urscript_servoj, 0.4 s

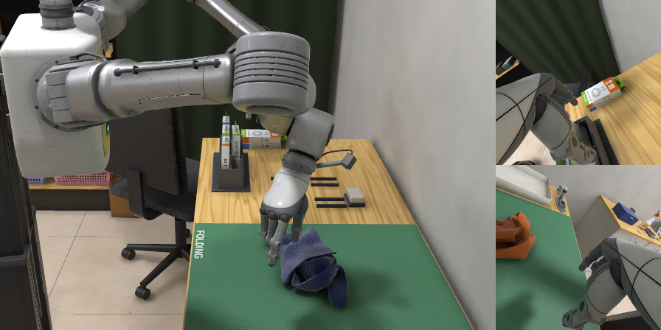R joints 96 69 -109 129 107 -92 -153, 445 -338 1014, -1 0 -100, -72 -70 1, 53, tips 11 4 134, 16 99 135, 7 47 80, -11 44 71. L joints 96 75 -114 106 -112 81 -42, 556 428 1010, 8 0 -100, -14 -99 -1, 55, tips 11 -3 134, 16 -100 136, 7 -47 80, -11 -43 71. Torso joints 793. Base. Camera 143 -1241 1636, 22 88 -43, 97 -23 2
servoj([1.6772, 1.1967, -1.9029, 2.2552, 1.8637, -1.6132, -2.6617]) # right
rq_move(125) # right
set_thumb([0.011, 0.004, 0.134]) # right
set_index([0.016, 0.099, 0.135]) # right
set_middle([0.007, 0.047, 0.080]) # right
set_ring([-0.011, 0.044, 0.071]) # right
servoj([1.6796, 1.3005, -1.9843, 1.8485, -1.9524, 1.4132, -0.7342]) # left
rq_move(120) # left
set_thumb([0.011, -0.003, 0.134]) # left
set_index([0.016, -0.100, 0.136]) # left
set_middle([0.007, -0.047, 0.080]) # left
set_ring([-0.011, -0.043, 0.071]) # left
set_torso([0.793])
set_base([0.000, 0.000, 0.0000])

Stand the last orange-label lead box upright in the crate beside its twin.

servoj([1.6774, 1.1971, -1.9030, 2.2564, 1.8636, -1.6133, -2.6608]) # right
set_index([0.016, 0.098, 0.135]) # right
servoj([1.5333, 1.2435, -1.9721, 1.5260, -2.0037, 1.1950, -0.8847]) # left
rq_move(117) # left
set_thumb([0.010, -0.001, 0.134]) # left
set_index([0.016, -0.101, 0.136]) # left
set_ring([-0.010, -0.043, 0.071]) # left
set_base([0.000, 0.000, -0.0001])
